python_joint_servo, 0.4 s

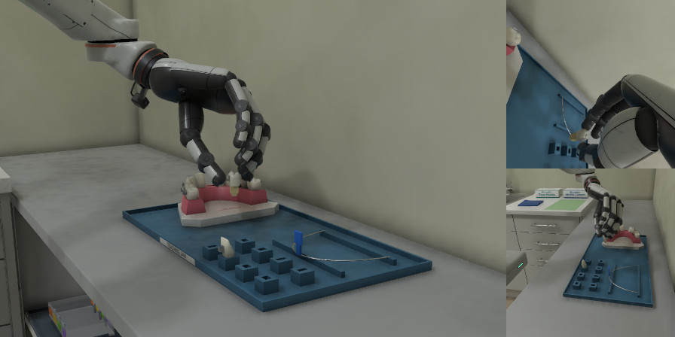R joints -30 13 104 -87 86 46, 602 64 977, -9 -58 -81, 90 -39 18, 19, tips 21 47 176, 30 88 178, 6 86 177, -17 83 172, -39 85 155. Torso joints 406. Base. Camera 154 -773 1159, 49 85 -19, 86 -51 -2
arm.servo_j([-0.520, 0.228, 1.821, -1.517, 1.498, 0.799])
arm.gripper.move(0.019)
arm.move_thumb(0.021, 0.047, 0.176)
arm.move_index(0.030, 0.088, 0.178)
arm.move_middle(0.006, 0.086, 0.177)
arm.move_ring(-0.017, 0.083, 0.172)
arm.move_little(-0.039, 0.085, 0.155)
torso.move(0.406)
base.move(0.000, 0.000, 0.000)

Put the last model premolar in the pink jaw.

arm.servo_j([-0.680, 0.499, 1.440, -1.564, 1.880, 0.701])
arm.gripper.move(0.004)
arm.move_thumb(0.022, 0.049, 0.176)
arm.move_index(0.029, 0.085, 0.177)
arm.move_middle(0.006, 0.086, 0.178)
arm.move_little(-0.039, 0.086, 0.155)
